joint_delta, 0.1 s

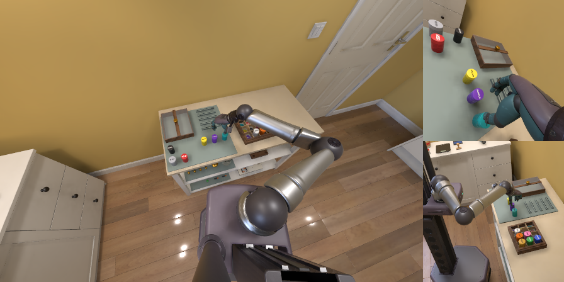R joints 51 94 86 108 -91 50 -7, 512 128 107, 0 0 -100, 47 88 0, 49, tips 15 15 124, 23 78 125, 6 79 125, -10 40 66, -21 39 60. Torso joints 742. Base. Camera 10 156 812, 51 2 -86, 4 -100 0

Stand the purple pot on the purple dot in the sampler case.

R472504482525445484574499t500500500i500500500m500499500r500500500l500500500 T501 B500500500
